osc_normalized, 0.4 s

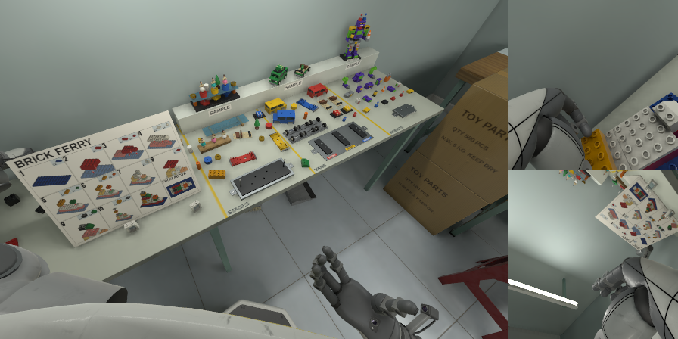R 226 -137 334, 12 28 95, 44 85 -31, 104, tips 9 -10 133, 25 112 135, 7 113 135, -11 113 131. L 453 861 54, 1 1 -100, -84 -55 -2, 29, tips 14 -18 121, 17 -79 122, 7 -48 68, -11 -46 60. Base. Camera 122 10 702, 60 12 -79, 19 -98 0

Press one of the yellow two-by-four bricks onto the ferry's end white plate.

[-0.002, -0.002, 0.000, 0.003, -0.002, 0.000, -1.00, 0.000, 0.000, 0.000, 0.000, 0.000, 0.000, 0.000, 0.000, 0.000, 0.000, 0.000, 0.000, -0.004, 0.000, -0.018, 0.000, 0.000, 0.000, 0.73, 0.000, 0.000, 0.000, 0.000, 0.000, 0.000, 0.000, 0.000, 0.000, 0.000, 0.000, 0.000, 0.000, 0.000, 0.000]
